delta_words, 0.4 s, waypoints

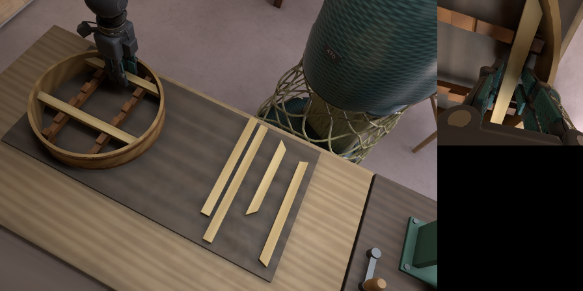R -180 698 571, 0 100 -2, 44 2 90, 32. Camera 768, 9 88 47, 100 -10 0

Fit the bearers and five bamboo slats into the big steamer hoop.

R right 15 up 33 near 11 tipaway 0
